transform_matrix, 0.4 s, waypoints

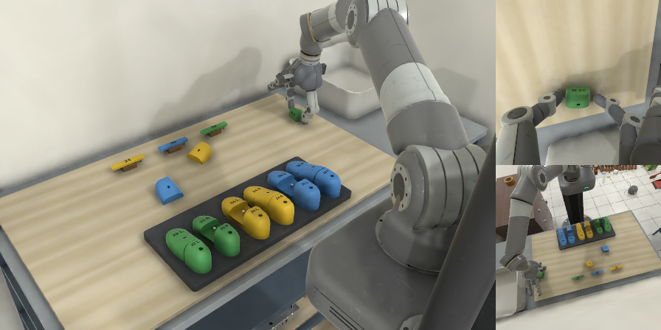R 718 -409 42, 13 -2 -99, 97 -22 13, 56, tips 0 -41 176, 30 125 157, 0 38 178, -30 125 157. Base. Camera -168 576 781, 60 -54 -59, -64 -76 3
matrix: 0.222 0.966 0.132 0.718 0.975 -0.221 -0.021 -0.409 0.009 0.134 -0.991 0.042; gripper: 0.056; thumb: 0.000 -0.041 0.176; index: 0.030 0.125 0.157; middle: 0.000 0.038 0.178; ring: -0.030 0.125 0.157
base: 0.000 0.000 0.000

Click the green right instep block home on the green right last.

matrix: 0.222 0.966 0.134 0.718 0.975 -0.221 -0.021 -0.409 0.009 0.135 -0.991 0.042; gripper: 0.032; thumb: 0.000 -0.028 0.176; middle: 0.000 0.026 0.178
